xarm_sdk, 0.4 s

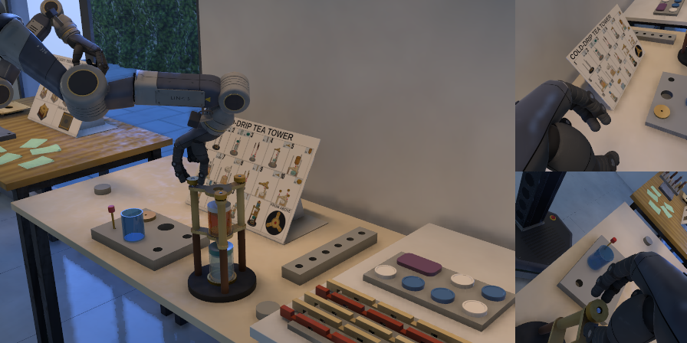R 429 -483 268, 0 0 -100, -34 94 0, 30, tips 14 24 125, 24 69 126, 7 70 125, -10 40 66, -21 39 60. L 462 157 396, -24 -35 -91, -82 58 0, 32, tips 15 -24 124, 24 -70 125, 6 -70 125, -10 -40 66, -21 -39 60. Base. Camera -240 -1643 772, 56 76 -35, 80 -60 -2
right.set_servo_cartesian([429.3, -482.7, 268.4, -180.0, -0.1, -160.2])
right.set_gripper_position(268)
right.move_thumb(14.4, 24.0, 124.5)
right.move_index(23.5, 69.1, 125.7)
right.move_middle(6.6, 69.6, 125.0)
right.move_ring(-9.6, 40.4, 65.8)
right.move_little(-21.1, 38.7, 59.7)
left.set_servo_cartesian([462.4, 157.0, 396.4, -179.9, -25.1, -125.2])
left.set_gripper_position(280)
left.move_thumb(14.7, -23.5, 124.2)
left.move_index(23.6, -70.2, 125.5)
left.move_middle(6.1, -70.1, 124.7)
left.move_ring(-9.8, -40.1, 65.9)
left.move_little(-21.2, -38.8, 59.7)
base.move(0.0, 0.0, 0.0)

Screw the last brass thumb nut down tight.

right.set_servo_cartesian([429.7, -482.8, 268.3, -179.9, -0.2, -160.3])
right.set_gripper_position(169)
right.move_thumb(15.4, 30.0, 124.5)
right.move_index(23.5, 62.1, 125.7)
right.move_middle(6.6, 64.6, 125.0)
right.move_ring(-9.7, 40.5, 65.4)
right.move_little(-20.9, 38.6, 59.7)
left.set_servo_cartesian([463.3, 157.3, 396.1, -180.0, -25.1, -125.2])
left.set_gripper_position(283)
left.move_index(23.7, -71.0, 125.4)
left.move_middle(6.1, -69.5, 124.7)
left.move_ring(-9.9, -40.3, 65.4)
left.move_little(-20.9, -38.8, 59.7)
base.move(0.0, 0.1, 0.0)
